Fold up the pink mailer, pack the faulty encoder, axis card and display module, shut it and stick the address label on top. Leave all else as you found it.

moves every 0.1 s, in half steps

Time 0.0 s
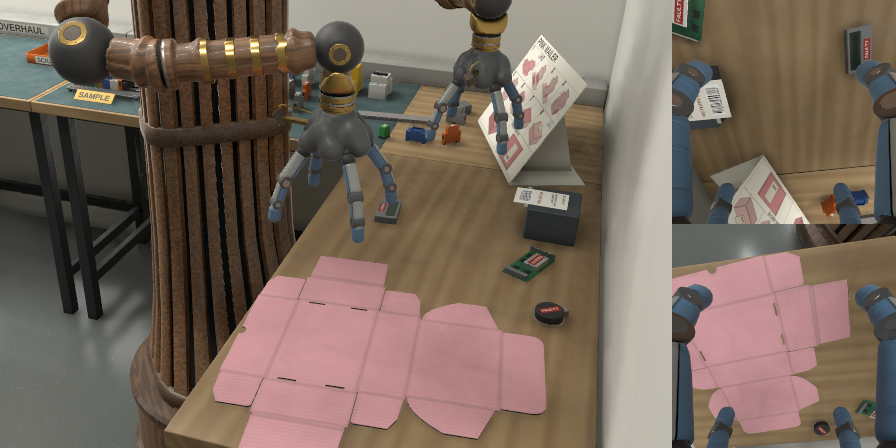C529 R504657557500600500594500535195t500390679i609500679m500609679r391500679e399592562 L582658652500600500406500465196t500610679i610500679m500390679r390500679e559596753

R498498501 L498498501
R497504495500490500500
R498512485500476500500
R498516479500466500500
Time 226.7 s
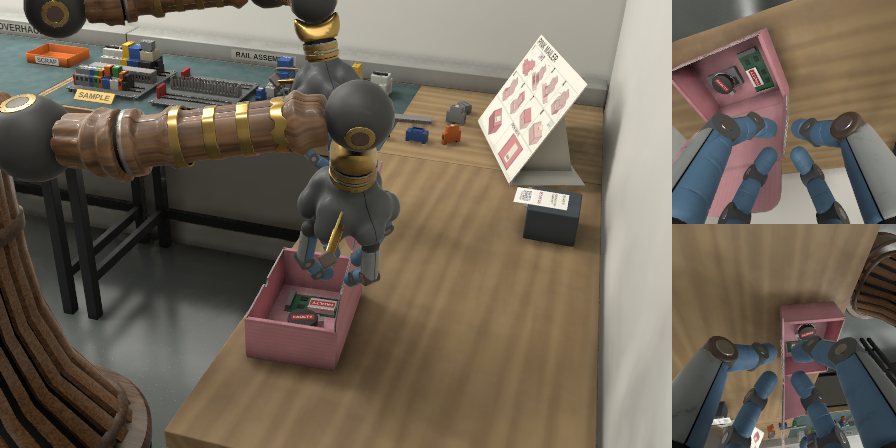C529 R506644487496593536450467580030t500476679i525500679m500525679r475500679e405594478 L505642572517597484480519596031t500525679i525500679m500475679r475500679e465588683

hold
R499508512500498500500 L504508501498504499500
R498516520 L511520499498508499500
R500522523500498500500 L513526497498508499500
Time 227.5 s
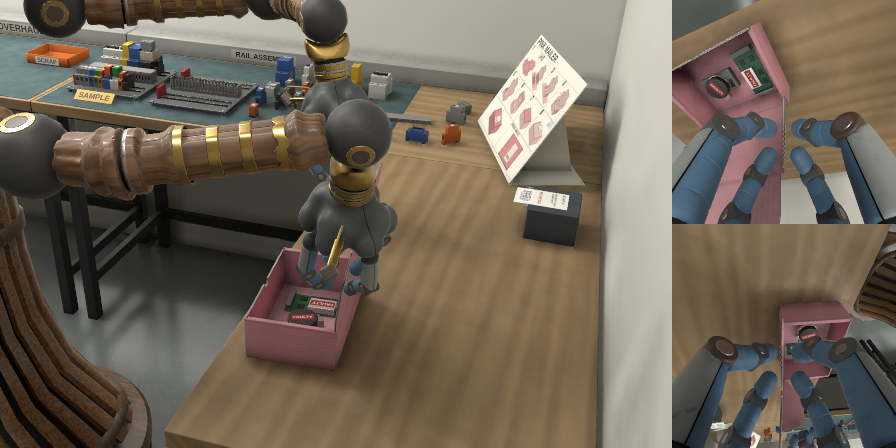C529 R506653493496593536448468579030t500475679i525500679m500525679r475500679e404600477 L509652570516597482487520597031t500525679i525500679m500475679r475500679e466595682

R495542519t500503500i497500500m500497500r502500500 L506544493t500497500i497500500m500502500r503500500
R496536515t500505500i495500500m500495500r504500500 L504536495t500495500i495500500m500505500r505500500
R497520512t500505500i495500500m500494500r505500500 L501522496t500495500i495500500r505500500
R496510507t500505500i495500500m500494500r505500500 L498510499t500495500i494500500m500505500r506500500
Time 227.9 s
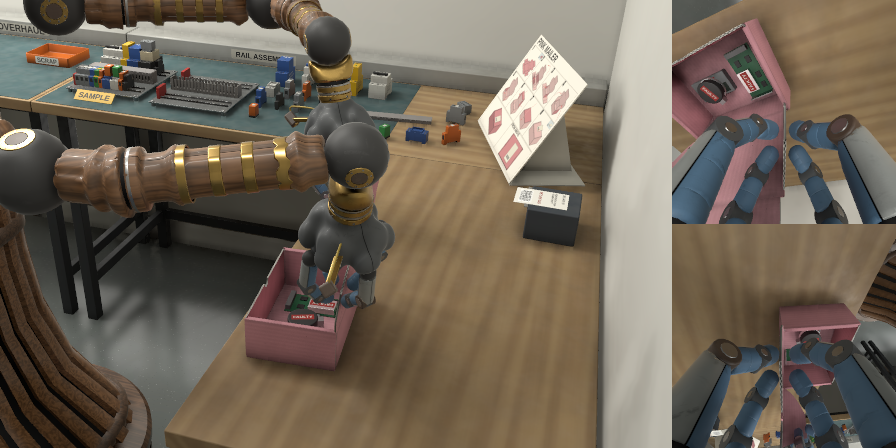C529 R506661496496593536448467579022t500480679i521500679m500522679r478500679e404604476 L510660569516597482487520597023t500521679i521500679m500478679r479500679e466599681

Rt500505500i495500500m500494500r505500500 L498502501t500495500i494500500m500505500r506500500
R496498501t500505500i495500500m500494500r505500500 L498500501t500495500i494500500m500505500r506500500
R498500501t500505500i494500500m500494500r505500500 Lt500495500i494500500m500505500r506500500
Rt500506500i494500500m500494500r505500500 L498500501t500495500i494500500m500505500r506500500
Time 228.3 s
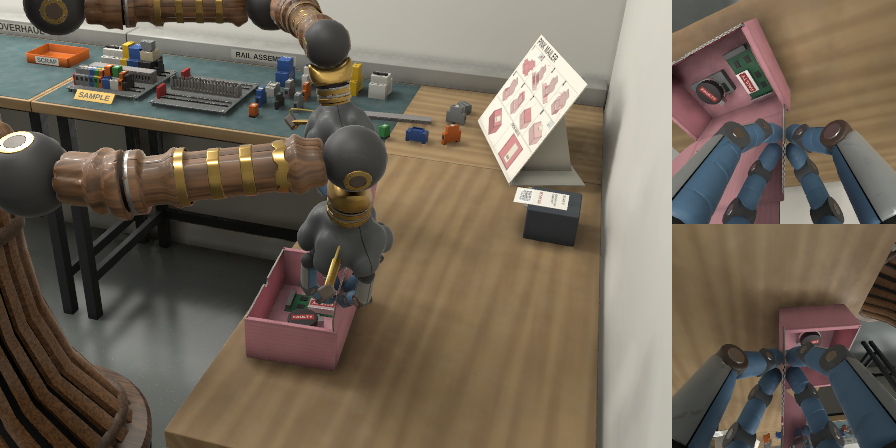C529 R506662496496593536448468579010t500485679i516500679m500515680r483500679e403605476 L510661568516597482487520597012t500515679i515500680m500484679r485500680e466600681

R497500503t500506500i494500500m500493500r505500500 L498500501t500495500i498500499m500505500r507500499
Rt500500499i499500499m500499499r503500500 Lt500499499i497500498m500501499r503500498
Rt500504497i494499496m499493496r505500497 Lt500496497i492501495m500506496r507500495
Rt500507495i489499493m499489492r509500494 Lt500494495i487501493m499510493r511500493
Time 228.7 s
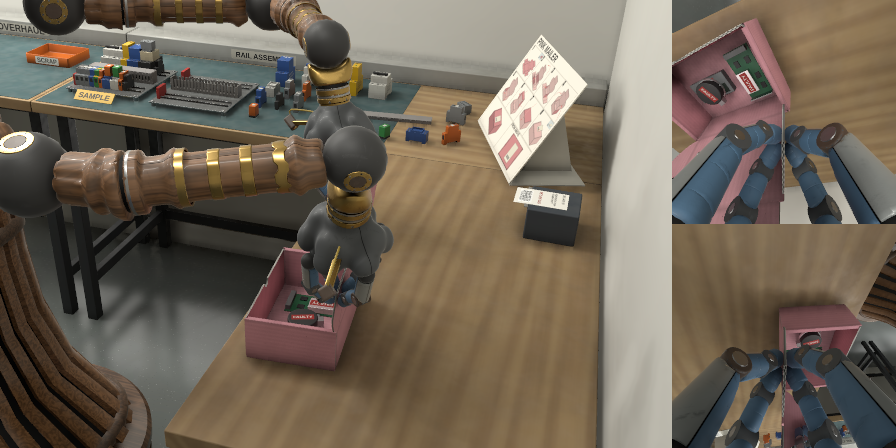C529 R506662496496593536448468579007t500487679i514501680m501513680r486500680e403605476 L510661568516597482487520597008t500513679i514499680m500485679r487500680e466600681

Rt500510495i486499492m499486492r511501493 Lt500492495i485501492m499512493r513499492
Rt500509495
hold
Li487502493
R498496499 L498496501
hold
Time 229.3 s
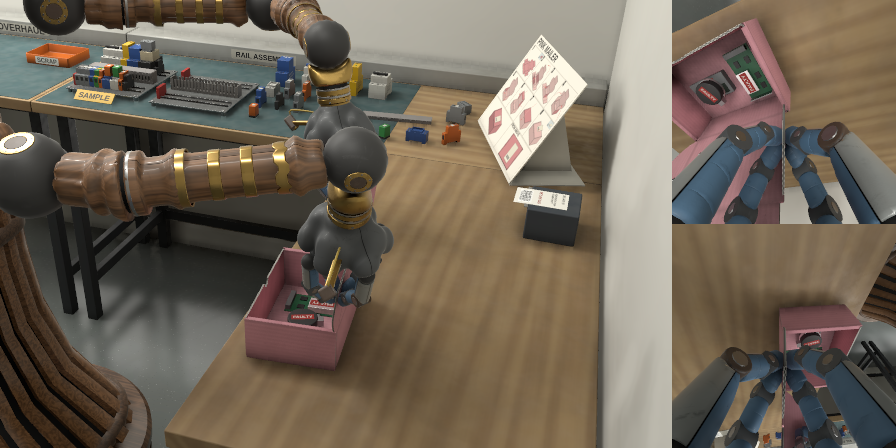C529 R506662496496593536448468579004t500488679i513501679m501512679r487500678e403605476 L510661568516597482487520597006t500512678i512499679m500487678r488500679e466600681

hold
hold
R489496503498516501500 L496496499501496498500
R482496505496530501500e473506472 L494496498501492498500
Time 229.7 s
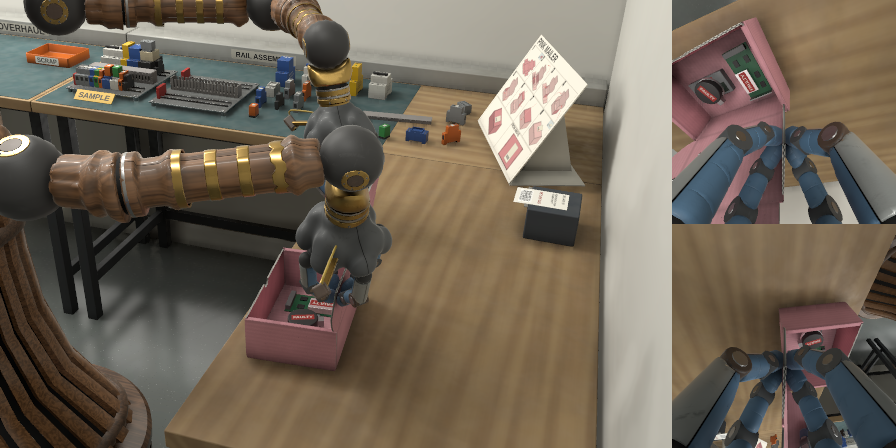C529 R505662496498594535455468583004t500488679i513501679m500512679r487500678e402606474 L510661568517597483485520597006t500512678i512499679m500487678r488500679e466599680

R479496509496534499500e468506466 L493496496500490500500
R479496509498536501500e469502471 L495496496500490500500
R480496511498536501500i488498493r509502494e475506477 L497496497502490499500e505498483
R482496512498534501500e477504479 L496498499502490499500i487503493
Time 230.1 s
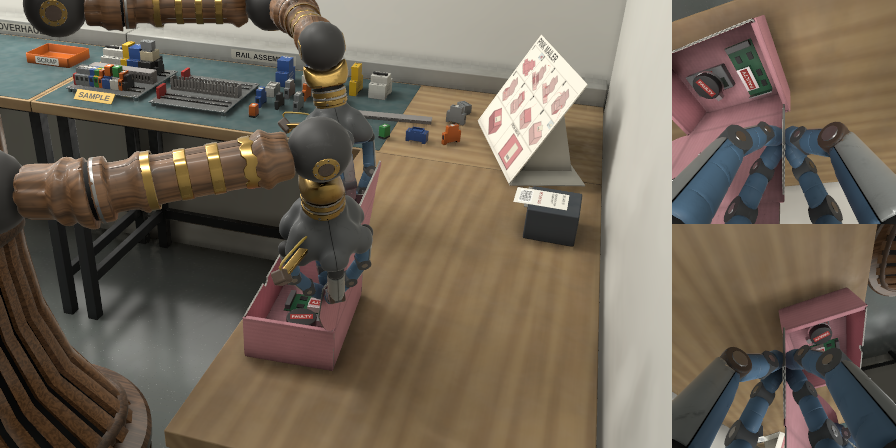C529 R501662497507595531479471593004t500488679i513500679m501512679r488500678e393606465 L509660567518597485478519596006t500512678i512499679m500487678r488501679e467599678

R484494512498534501500e480502484 L494496498500490500500e500494484
R484496512496536501500 L494498498500490500500
R486494515496536501500 L497494497501490498500
R485498517496536501500m497486492r508502496 L495500496502490501500
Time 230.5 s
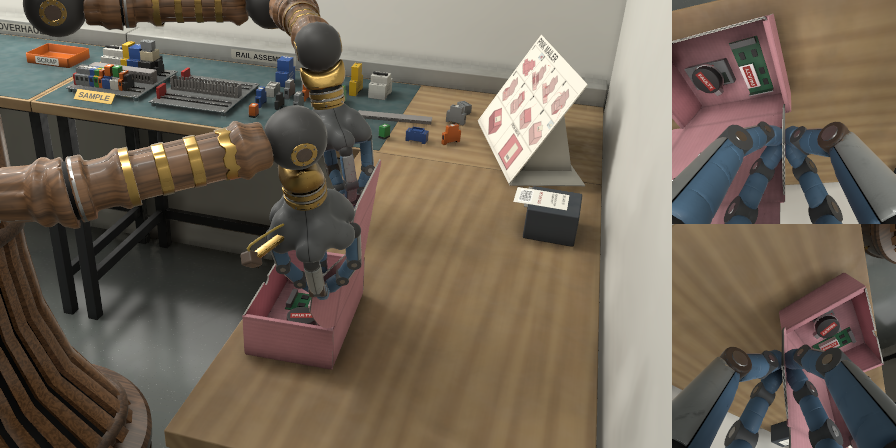C529 R499661500514596525505474596005t500488679i513500679m502512679r488500677e387606460 L509661566520597487470519594006t500512678i512499679m500487678r488501679e467598677

R487496517498536501500 L495498496502490501500i487504493m498510495r512498493
R489496516498536501500e491490493 L495498496500490500500
R489496518496534501500 L497498497501490498500e502498484
R490496520496534501500e500490500 L496496499501490498500
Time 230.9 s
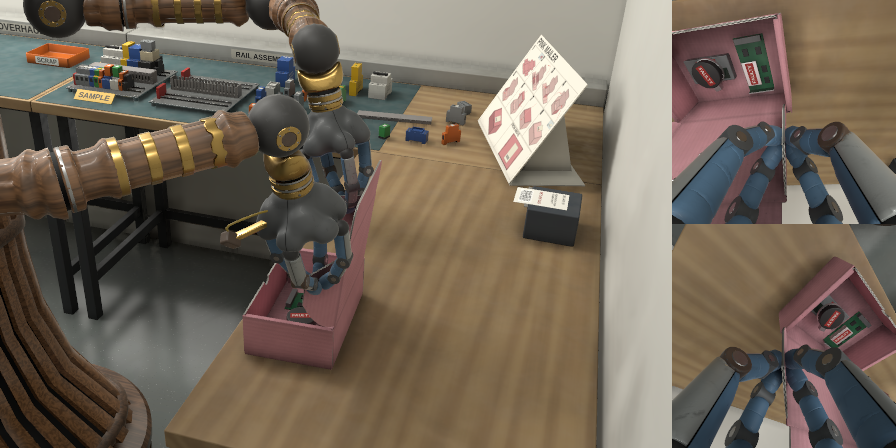C529 R497660502520596518530477593005t500488679i513500679m502512679r488500678e384603458 L509660565521597490463518591005t500512678i512499679m500488678r488501679e467597674

R491496518496536501500 L494496498500490500500
R493500519498536501500 L495502496502490501500
R495494519498536501500 L497494495502490499500
R495496519496536501500 L495498496500490500500i487505493m499509495r513496493e502492480
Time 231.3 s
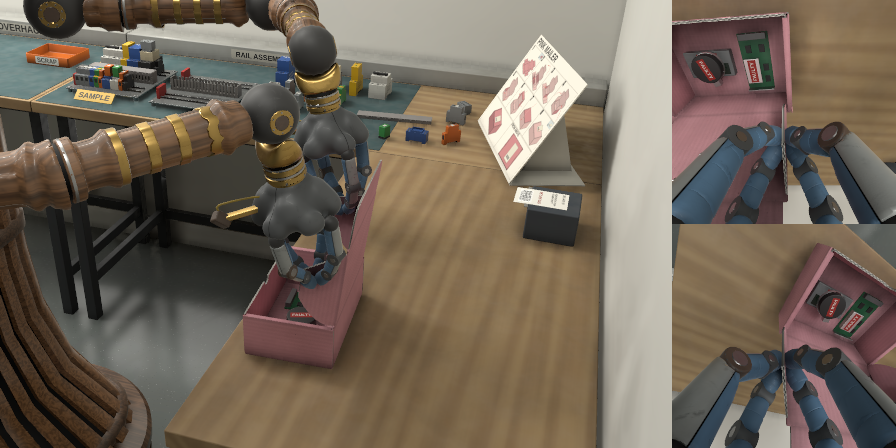C529 R496661506522597509554480581005t500488679i513500679m502512679r488500678e384602458 L508661564522597492456517588005t500512678i512499679m500488678r488501679e467597671

R495496519496536501500 L497498497500490500500e501492482
R496496522496534501500 L497496497501490498500e502498480
R497498520496534499500t501509495m496486492r507501496 L494498498501490496500
R494500521497532497500 L490500499499492496500
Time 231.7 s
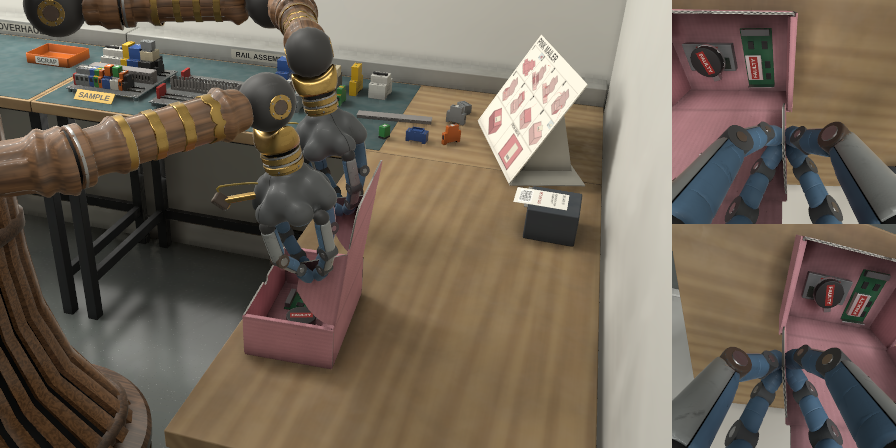C529 R495661509524597500574482565005t500488679i513500679m501512679r488500678e386599459 L508661564523597495449517584005t500512678i512500679m500488678r488501679e467595669

R491500518495530495500 L488500499498492493500
R489502518494526490500 L485502500499492489500i487506492
R479508515495518482500 L476508504497496482500
R470514512494512476500e469512477 L469512508494498476500
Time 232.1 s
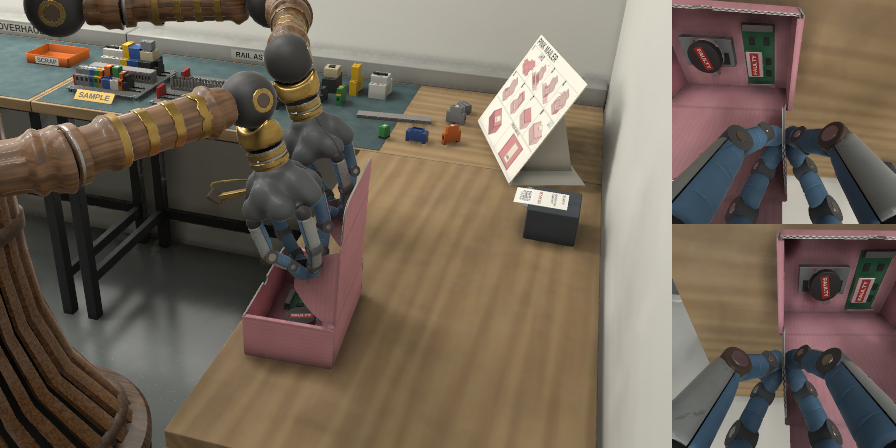C529 R492662512533594492581476553005t500488679i512500679m501512679r488500678e385599458 L504662564534594494447524581005t500512678i512500679m500488678r488501679e467595671

R466518511493508471500 L464518509493498471500
R466522511494504469500 L464520509492498469500
R466526509493502467500 L465524507493500467500e499506510
R467530507493502465500t501509495m496486492r507502496 L467528507493500467500
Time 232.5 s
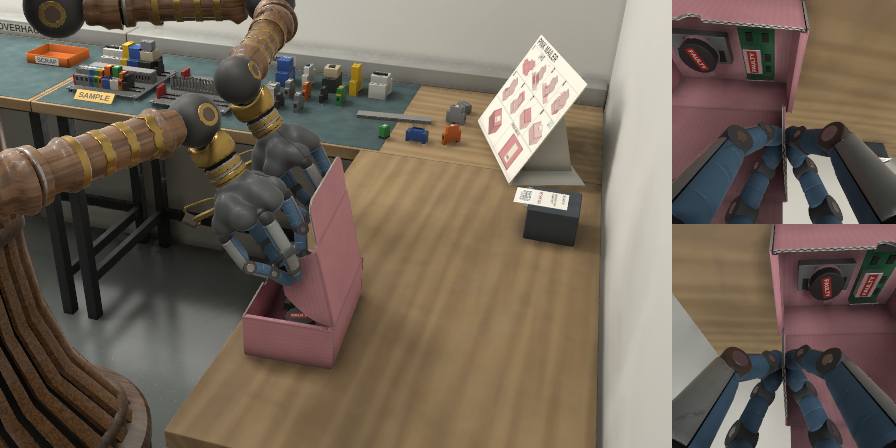C529 R486666514555582486575459552004t500488679i512500679m501512679r488500678e374604452 L498666565556582490454541579005t500512678i512500679m500488678r488501679e467597675

R469534508493500465500t501509495 L467532507493500467500
R471538507493500467500t501509495e456562486 L471536508493502467500
R474540505491500466500t501509495m495486492 L473538507493502465500
R478542506491500464500t501509495 L475538508491500464500
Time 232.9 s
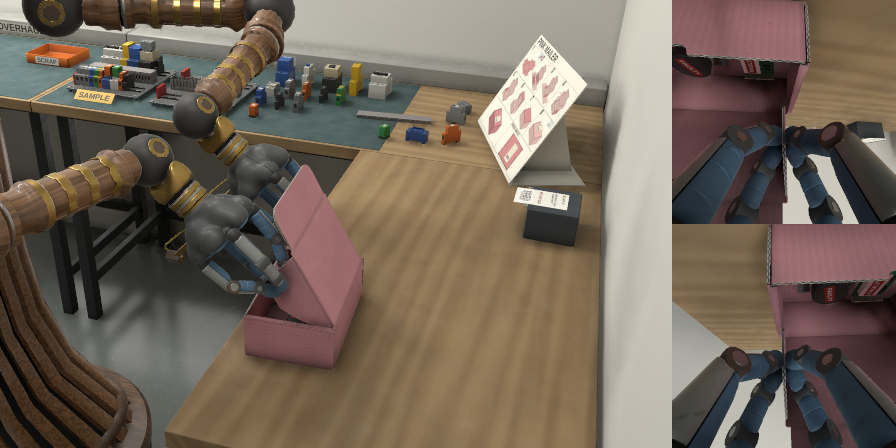C529 R480673515574565482562444555004t500488679i512500679m501512679r488500678e364617448 L492673566575564485468556576005t500512678i512500679m500488678r488501679e467602675

R478544506493500465500t501509495r506502497 L478540506491500464500e500540471
R480540505492500469500t502509495 L482538505493500467500i487507492m498508495r513495492
R489526503495500480500t502509495 L487524503497500481500
R495512503498500493500t502509495 L495508503500500494500
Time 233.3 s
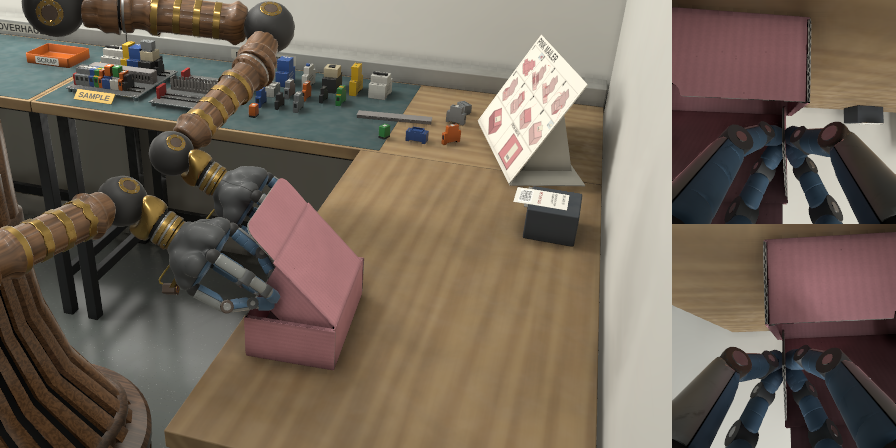C529 R477679516585548480550435557004t500488679i512500679m501512679r488500678e355633448 L489679567586548482479565573005t500512678i512500679m500488678r488501679e467609670

Rt502509495 L499500502
Rt502509495
Rt502509495i489498494
Rt502509495 Lt500495498i492504496m499505498r508496496
Rt502509495 Lt500499500i499501500m500501500r501499500
Rt502509495 Lt500501500i501500500m500499500r499500500
Rt502509495 Lt500502499i501500499m500499499r499500499
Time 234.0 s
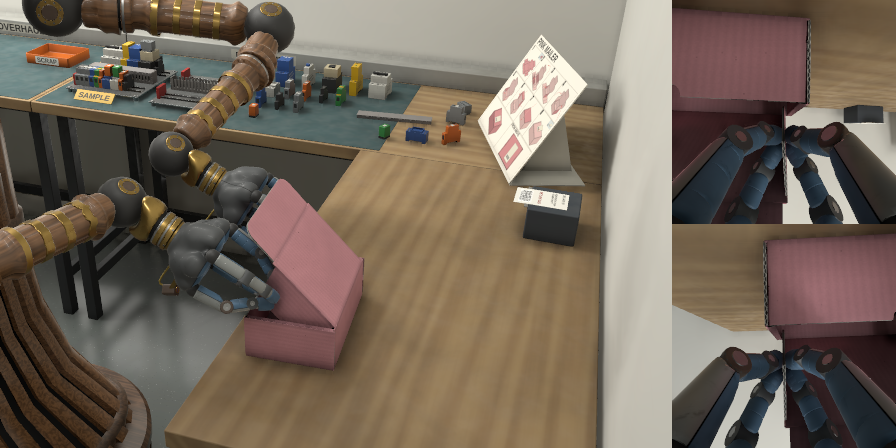C529 R477679516585548480550435557004t500488679i512500679m501512679r488500678e354634449 L489679567586548482479564574007t500514679i513499680m500487678r487501679e467609669

Rt502509495 Lt500502499i502501499m500498499r498500499
Rt502509495m495485491 Lt500502500i503501500m500497500r497499500
Rt502509495 Lt500508500i510501500m500491501r491499500
Rt502509495 Lr489498500
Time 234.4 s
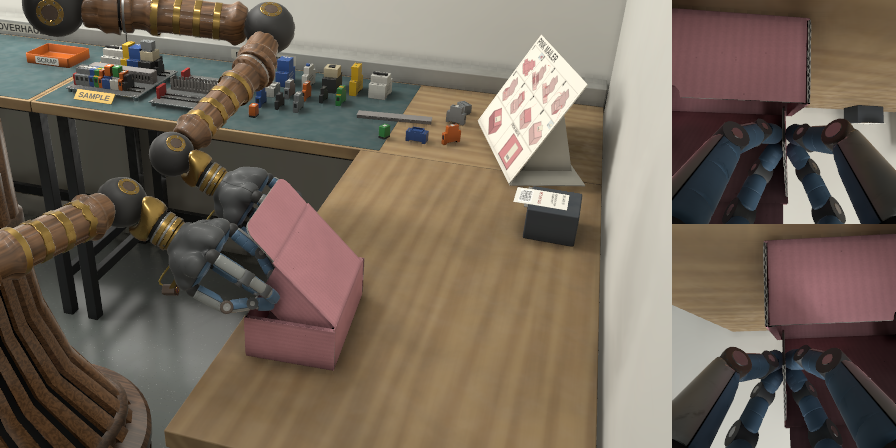C529 R477679516585548480550435557004t500488679i512500679m501512679r488500678e354634449 L489679567586548482479564574014t500517678i517500679m500484678r484501679e467609669

Rt502509495 Lt500506500i507500500m500494501r493499500
Rt502509495
Rt502509495 L488492505i501500500
Rt502509495 L463478515i499500500r501500500
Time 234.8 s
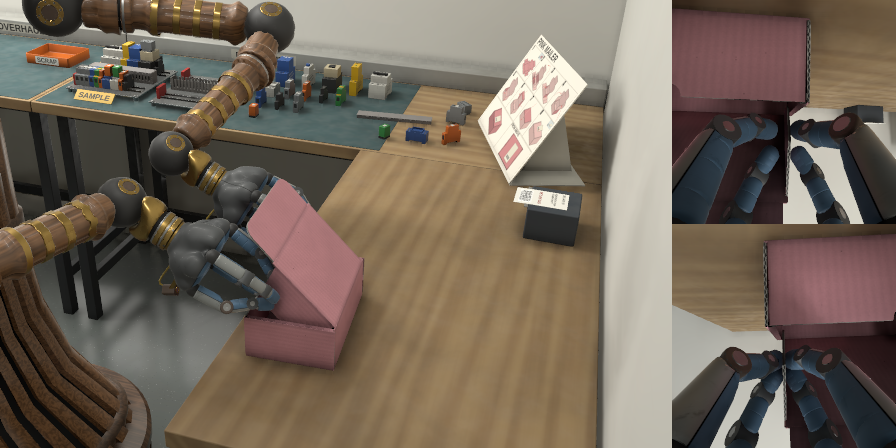C529 R477679516585548480550435557004t500488679i512500679m501512679r488500678e354634449 L488678567586548482479564574026t500523678i523500679m500478679r476500679e467609670

Rt502509495 L443460517t500496500i496500500m500503500r504500500e501488496
Rt502509495 L438446506501500502500t500498500i498500500m500501500r502500500e502480484
Rt502509495 L446436487503502503500t500497499i495500498m500505498r504500498e501474467
Rt502509495 L456426465503502503500t500499500i498500500m500501500r501500500e502466455
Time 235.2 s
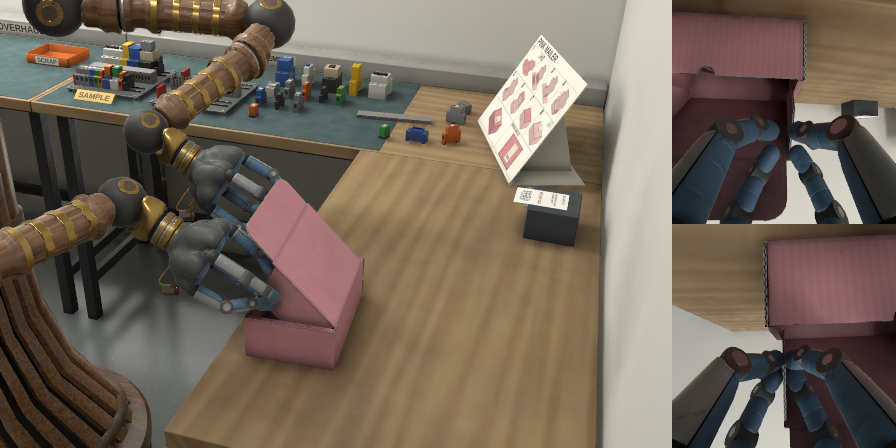C529 R477679516585548480550436557004t500488679i512500679m501512679r488500678e354634449 L476668568585550482479563574021t500520678i521500679m500480678r479500678e467605667

Rt502509495 L462418450503502505500t500496500i495500500m500504500r504500500e500464446
Rt502509495e504500501 L464414444505502505500t500497501r502500501e498446441
Rt502509495 L472416444505504505500t500496500i495500500m500504500r504500500e490404433
Rt502509495 L488422440505504505500t500496500i495500500m500504500r504500500e485386442
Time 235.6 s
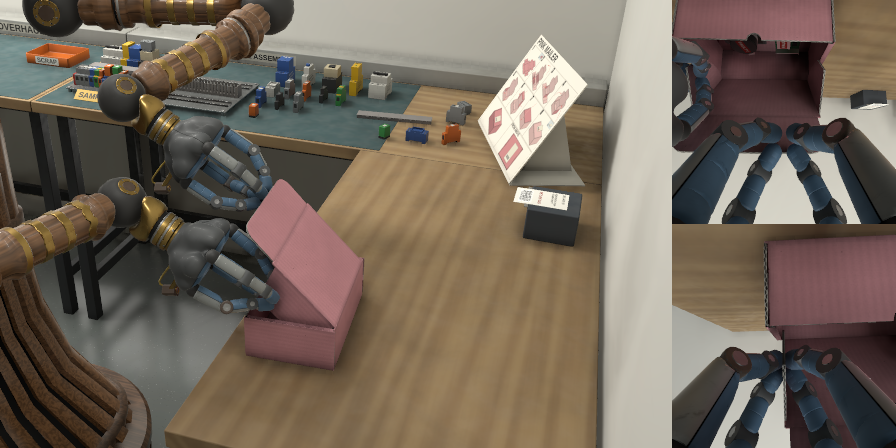C529 R477679516585548480551436557004t500488679i512500679m501512679r488500678e354634449 L469650556582554481478560577014t500517679i516500679m500483678r482500679e467591654

Rt502509495r506503497 L497438449503504505500t500495500i496500500m500504500r504500500e485420463
Rt502509495 L501468473m500504500r504500500
Rt502509495 L501490496t500499499i496500498m500503499r503500499
Rt502509495 Lt500499500i499500500m500501500r501500500
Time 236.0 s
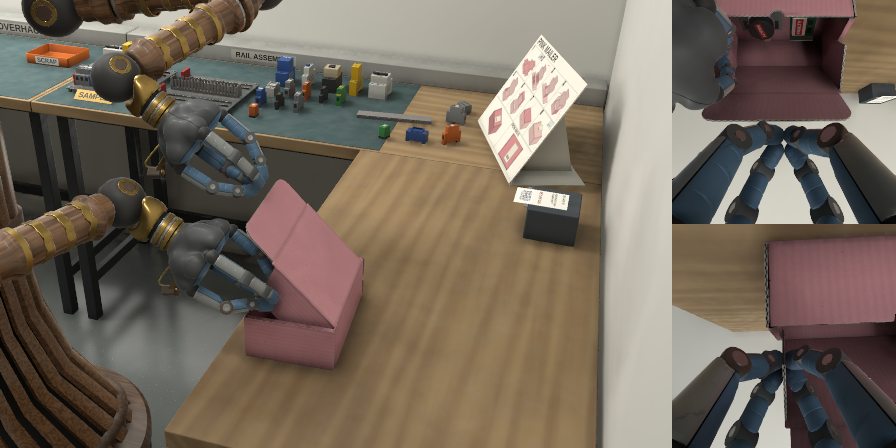C529 R477679516585548480551436557004t500488679i512500679m501512679r488500678e355634449 L469642548581556481478558578006t500513679i513500679m500487679r486500679e465581649

Rt502509495 Lt500498499i497500498m500502499r502500499
Rt502509495 Lt500495498i493500496m500506497r506500497
Rt502509495i489497494 Lt500492496i488500493m500511494r511500494
Rt502509495 L499500502t500497498i494500497m500505497r505500497
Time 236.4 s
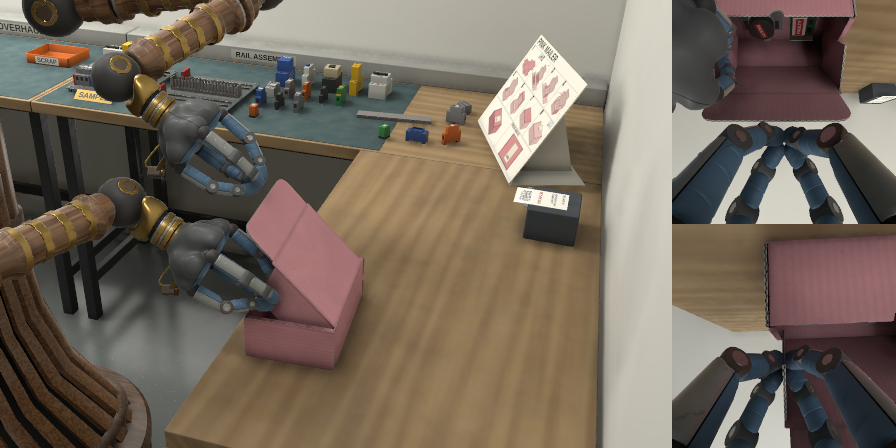C529 R477679516585548480551436557004t500488679i512500679m501512679r488500678e355634449 L469642548581556481478559578003t500511678i511500678m500489678r488500678e465581649

Rt502509495r505502497 L501502504t500498499i496500498m500503498r503500498
Rt502509495 Lt500501501i501500501m500499501r499500501
Rt502509495 Lt500498499i497500498m500503498r503500498
Rt502509495 L498498501i496500498
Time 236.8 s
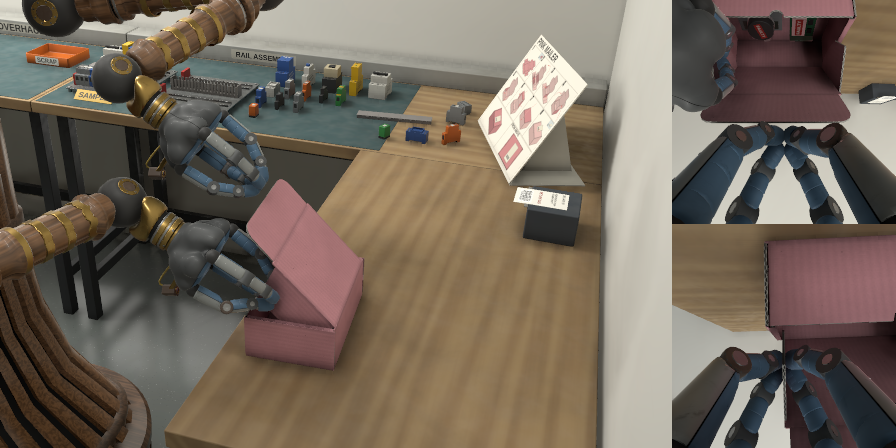C529 R477679516585548480551436557004t500488679i512500679m501512679r488500678e355634449 L469643549581556481478559578006t500512679i512500679m500487679r487500679e465581649

Rt502509495 Lt500499500i499500500m500501500r501500500
Rt502509495 L504510501r501500501
Rt502509495 L510526501
Rt502509495 L512530501i499500500
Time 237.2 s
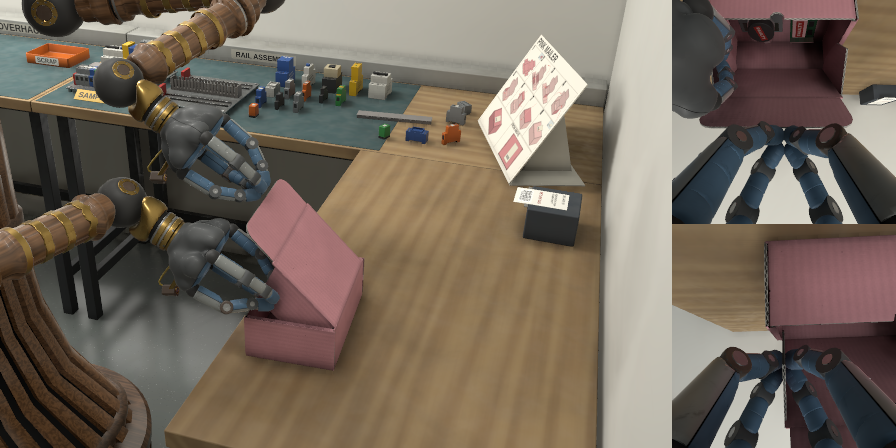C529 R477679516585549480551436557004t500488679i512500679m501512679r488500678e355634449 L470645548581556481478559578006t500512679i513500679m500487679r487500679e465583649

Rt502508496i490498495m496487493r505502498 L512522501
Rt501503498i496499498m498495497r502501499 L508512500
Rt500499500i501500500m500501500r499500500 Li502501501
hold
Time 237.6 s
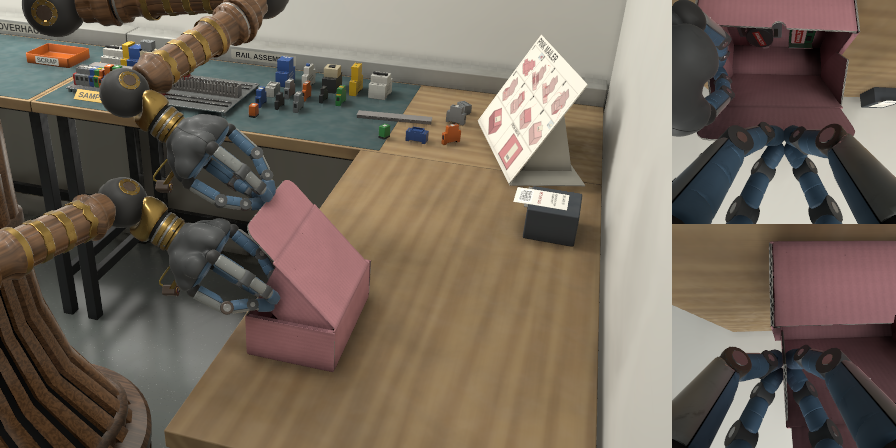C529 R477679516585549479551436558006t500487679i513501679m501513679r487500678e355634449 L472649548581556481478559578006t500512680i512500679m499487679r487500679e466585649

Rt500498500i502500500m499501500r498500500 L499498504t500499499
Rt500498500i502499500m499502500r497500500
Rt500495500i505499499m499505499r495500500
Rt500490500i508499500m499510499r491500501
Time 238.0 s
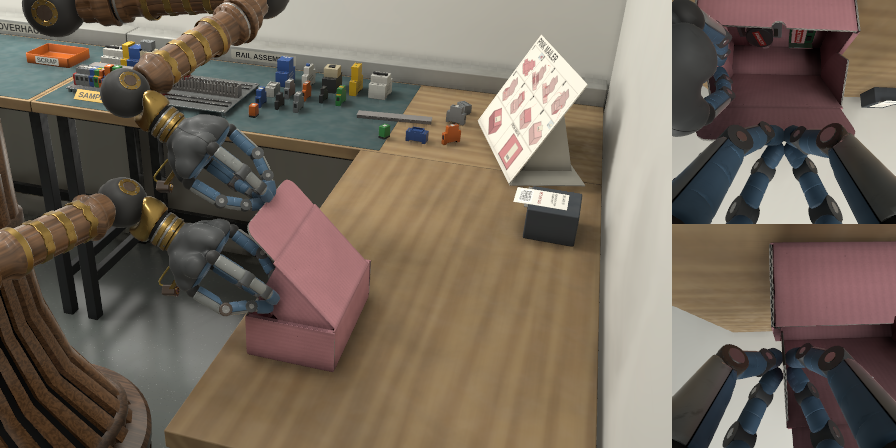C529 R477679516585549479551436557012t500484679i516500679m501515679r484500678e355634449 L472649548581556481478559578006t500513679i512500679m500487679r487500679e466585649

Ri507500500r493500501
Rt500495500m499505500
R498496501
R474484503t500501500
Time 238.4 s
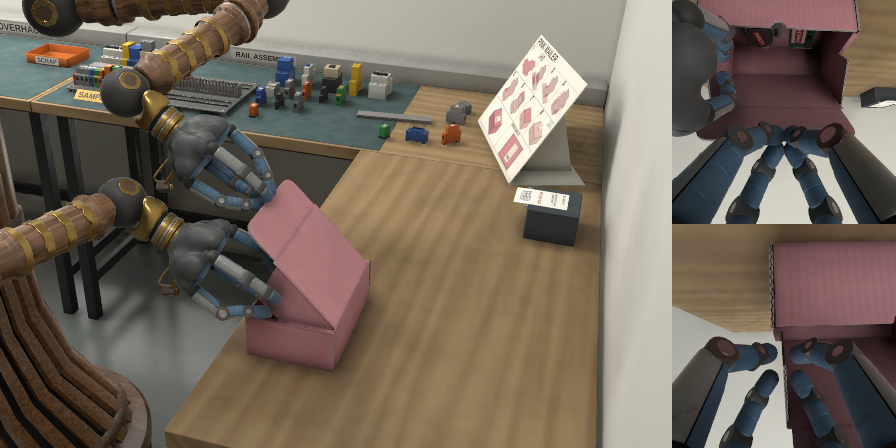C529 R477679516585549480551436557027t500476679i522500679m500523679r478500679e355634449 L472649548581556481478559578006t500513679i512500679m500487679r487500679e466585649

R447470504i501500500r499500500e473484486
R439466489499500502500e457468476
R447472467498498508500t500499500i502500500m500501500r498500500e449454473
R472486453495494517500t500498500i502500500m500502500r498500500e462424471
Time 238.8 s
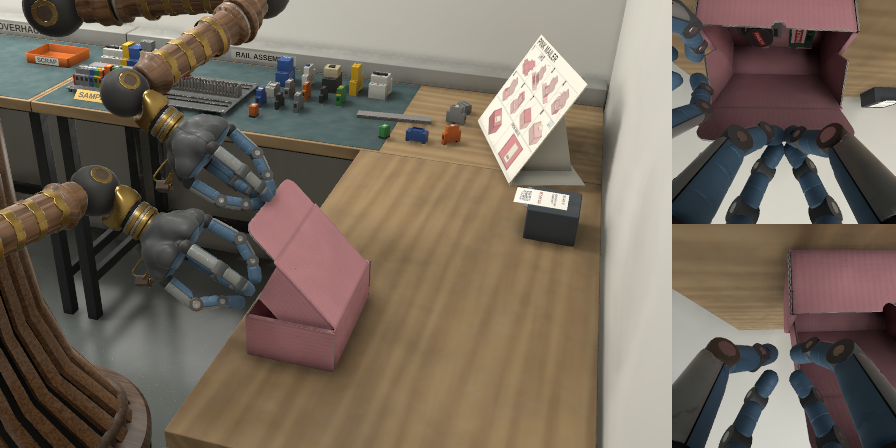C529 R466673513584551480552437558027t500477679i523500679m500523679r477500679e345628444 L472649548581556481478559578006t500513679i512500679m500487679r487500679e466585649

R497496449494488528500
R513502447493486533500t500496500i504500500m500504500r496500500
R514500450492488535500t500499500i502500500m500502500r498500500
R517500455494488536500t500496500i505500500m500504500r495500500
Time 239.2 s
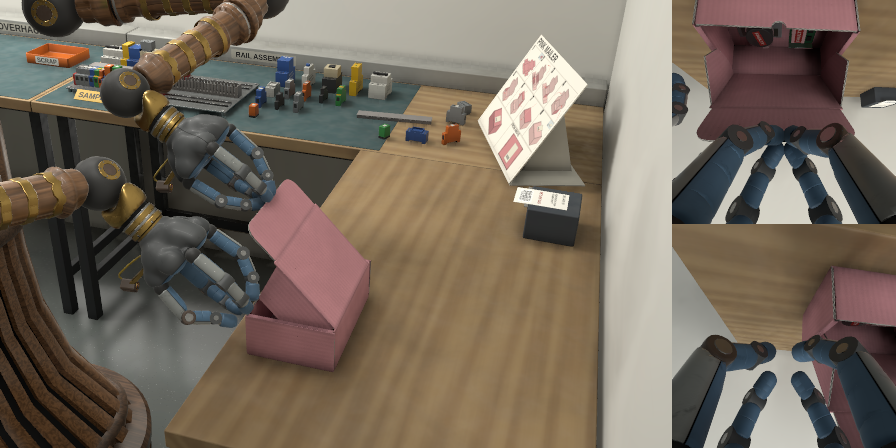C529 R467674501572567483559453566033t500473679i526500679m500526679r474500679e345605440 L472649548581556481478559578006t500513679i512500679m500487679r487500679e466585649

R524500459494486536500t500499500i502500500m500502500r498500500 Lm501502499
R534500466491482531500t500496500i504500500m500504500r496500500 Lr502500499
R542500474490478528500t500498500i501500500m500502500r499500500 Lm500501500
R550502483491476526500t500496500i504500500m500504500r496500500e566436531
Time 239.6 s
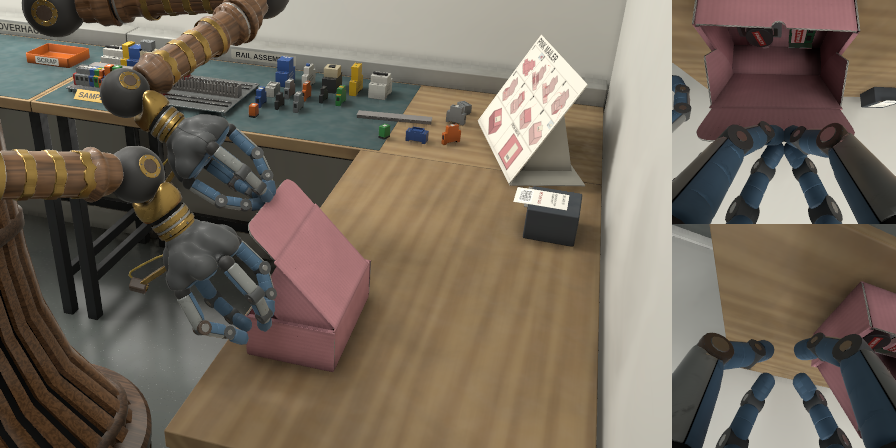C529 R474675493556582487558472576040t500470679i530500679m500529679r470500679e354585444 L472649548581556481478559578006t500513679i512500679m500487679r487500679e466585649

R557502489491474525500t500499500i502500500m500502500r498500500e571452534 Lm500502500
R562504492491474525500t500497500i504500500m500504500r496500500e579472538 Lm501502499r503500499
R564504493491474525500i502500500m500502500r498500500e582488541 Lr502500499
R564504493489474524500t500497500i503500500m500503500r497500500e583502544 Lr501500499
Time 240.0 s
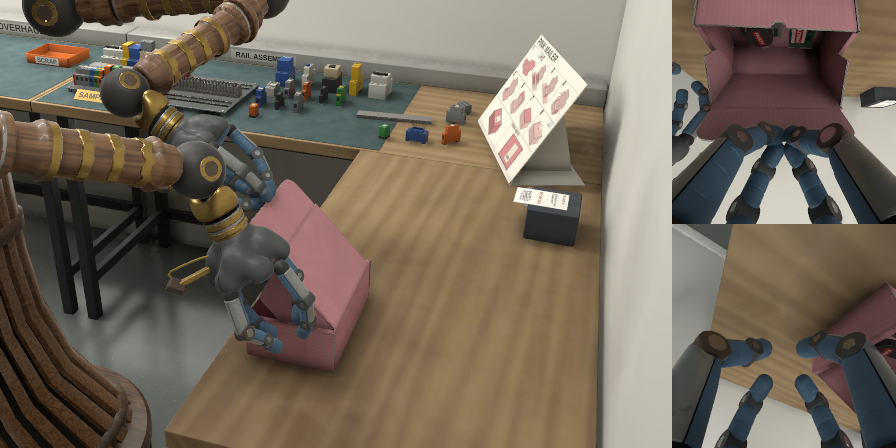C529 R487677491542590491546487588046t500467679i533500679m500533679r467500679e370577452 L472649548581556481478559578006t500513679i512500679m500487680r488500679e466585649

R564504493490474522500e579516543 Lm500502498
R564504495490472522500t500497500i503500500m500503500r497500500e582524548
R563504497489472524500t500498500i502500500m500502500r498500500e586530555 Lm500503499r501500500e500496500
R561504505489474524500t500497500i503500500m500503500r497500500e588530564
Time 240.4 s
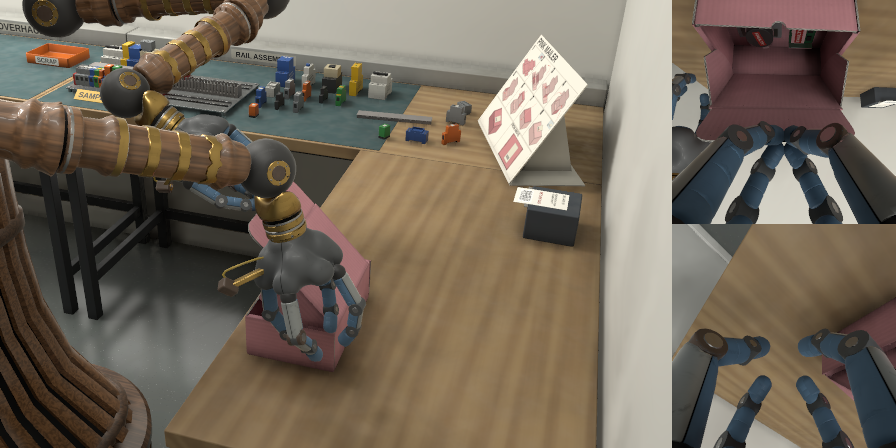C529 R501679489527596492527501596051t500464679i535500679m500535679r465500679e387581462 L472649548581556481478559578006t500513679i512500679m500487679r487500679e465584649

R558504514490474522500
R550506529491472516500 Lm501502499
R542506543491468510500
R534508557493466504500e548522551
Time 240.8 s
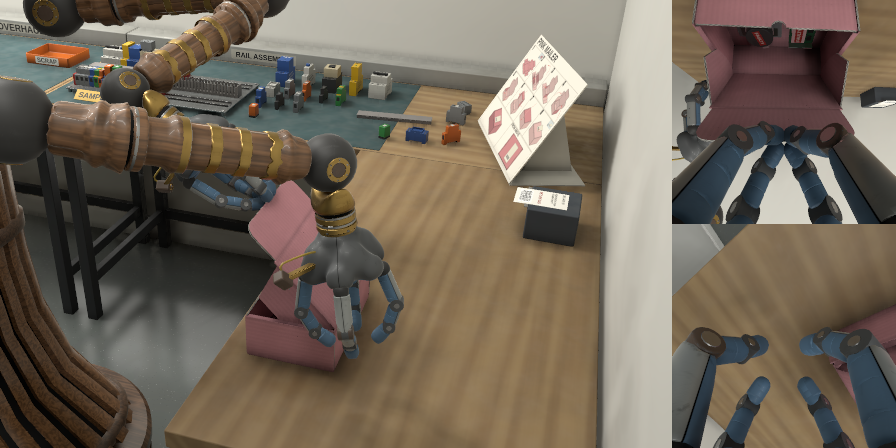C529 R512680494515598491505509600055t500463679i537500679m500537679r463500679e402586475 L472649548581556481478559578006t500513679i513500679m500487679r487500679e465584649

R530510573496464501500e543520547 Lm501503498
R527510582496464501500e540520549 Lr502500499
R525510588498464501500e540522551
R523510589498464501500e536524549 Lm500501499r501500499
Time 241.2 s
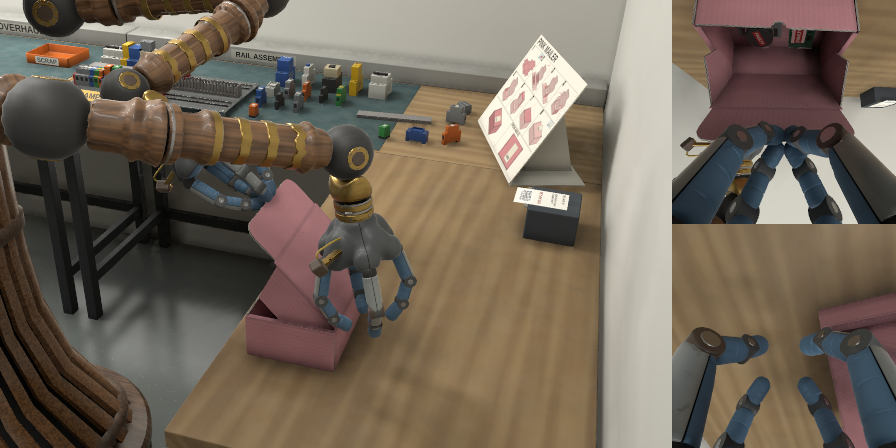C529 R519683511516598493477511597055t500463679i537500679m500537679r463500679e410589485 L472649548581556481478559578006t500513679i513500679m500488679r487500679e465584649

R523510587498464499500e537522552 Lm500501500
R522510585498464499500e537522554
R517510580498466501500e533526553 Lr501500500
R501514556498478499500e519518530
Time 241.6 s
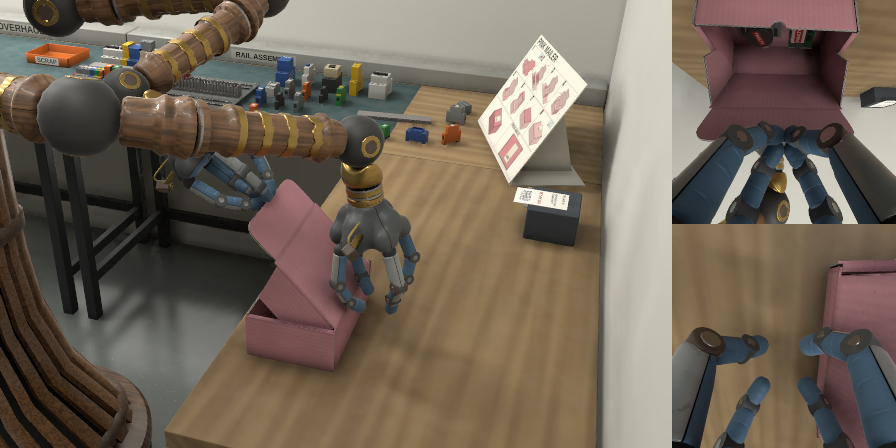C529 R524686530516599495452512587055t500463679i537500679m500537679r463500679e417593495 L472649548581556481478559578006t500513679i513500679m500487679r487500679e465584649

R486516527
R484508506 Lm500502499
L498500499
R494506500500500500500m503506502 Lm500502499
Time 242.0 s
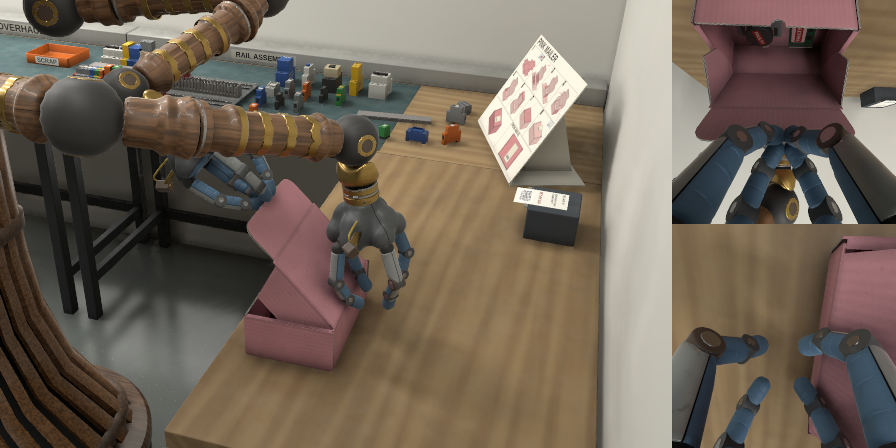C529 R522687533517598496449512585051t500463679i536499678m497533677r463500679e417593495 L472649548581556481478559578006t500513679i512500679m500488679r487500680e465584649

Rm504507503 Lr502500499
Ri502501501m505508503 L498502501
R494506498498502499500 L486522506501502498500
R497506495498504499500i502502501m506509503 L470546512499506496500
